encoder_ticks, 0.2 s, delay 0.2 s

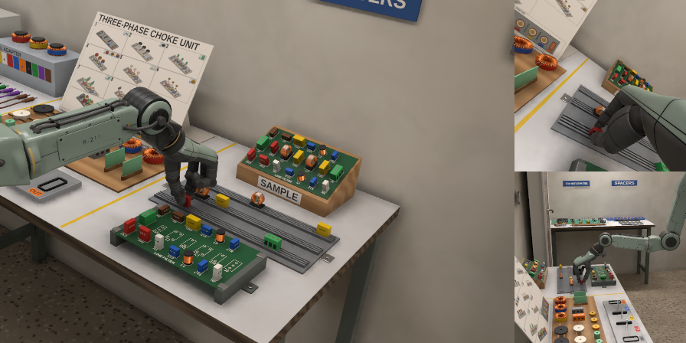R joints -20 6 90 3 -57 -5, 593 214 39, 5 2 -100, 91 41 5, 0, tips 19 41 149, 22 67 152, 8 52 89, -13 48 79. Torso joints 747. Base. Camera 213 -753 628, 44 78 -45, 89 -43 12
1824,2116,3077,2084,1403,1989,0,19,41,149,22,67,152,8,52,89,-13,48,79,747,0,0,2048

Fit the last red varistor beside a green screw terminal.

1824,2115,3085,2083,1396,1990,0,21,61,142,25,48,144,8,52,83,-13,48,74,747,0,0,2048
